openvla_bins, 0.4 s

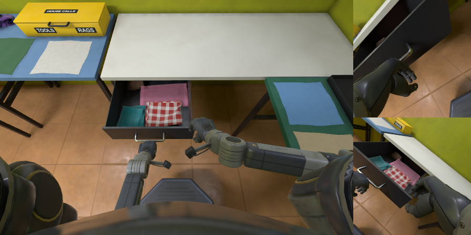R 70 68 656, -17 37 91, -26 -91 32, 26, tips 15 26 124, 21 67 125, 4 67 125, -12 68 121, -27 70 109. L -116 183 809, 1 47 88, -5 88 -47, 7, tips 15 -35 124, 21 -58 125, 4 -57 125, -13 -59 121, -28 -61 110. Base. Head 0 62. Camera 1444, 0 -47 -88

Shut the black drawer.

128 128 127 128 128 128 71 128 128 128 128 128 128 128 128 128 128 128 128 128 128 128 128 121 131 128 128 128 24 128 128 128 128 128 128 128 127 128 128 128 128 128 128 128 128 128 128 128 128
